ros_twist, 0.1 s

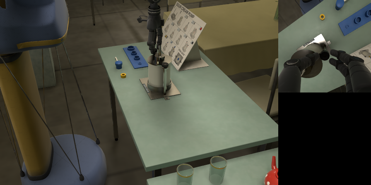R 594 -83 192, 0 0 -100, 46 89 0, 31, tips 0 -27 177, 15 26 178, -15 25 178. Base. Camera 336 -1520 876, 10 83 -55, 99 -14 -3

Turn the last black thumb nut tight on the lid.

twist: {linear: {x: 0.001, y: -0.001, z: -0.004}, angular: {x: 0.00, y: 0.01, z: 1.83}}
gripper: {position: 0.032}
thumb: {thumb_x: 0.000, thumb_y: -0.010, thumb_z: 0.001}
index: {index_x: 0.000, index_y: 0.000, index_z: 0.000}
middle: {middle_x: 0.000, middle_y: 0.000, middle_z: 0.000}
cmd_vel: {linear: {x: 0.000, y: 0.000}, angular: {z: 0.00}}
